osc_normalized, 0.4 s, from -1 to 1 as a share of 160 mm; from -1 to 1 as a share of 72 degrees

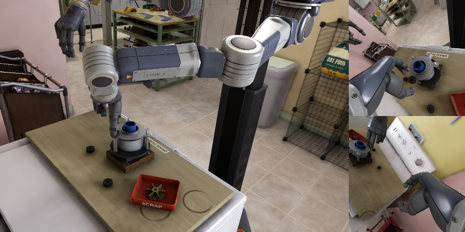R 484 -325 273, 0 0 -100, 88 47 0, 46, tips 15 17 124, 23 77 125, 6 77 125, -10 40 66, -22 39 59. L 557 0 162, 0 0 -100, 60 80 0, 45, tips 15 -17 124, 24 -77 126, 6 -77 125, -10 -40 66, -22 -40 59. Base. Camera 913 550 567, -64 -59 -49, -71 70 7

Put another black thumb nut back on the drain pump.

[0.000, 0.000, 0.000, 0.000, 0.000, 0.000, 0.04, 0.000, 0.000, 0.000, 0.000, 0.000, 0.000, 0.000, 0.000, 0.000, 0.000, 0.000, 0.000, 0.000, 0.000, 0.000, 0.123, 0.111, 0.070, -0.002, 0.000, 0.222, 0.06, 0.000, 0.000, 0.000, 0.000, 0.000, 0.000, 0.000, 0.000, 0.000, 0.000, 0.000, 0.000, 0.005, 0.006, 0.005, 0.000, 0.000, 0.000]
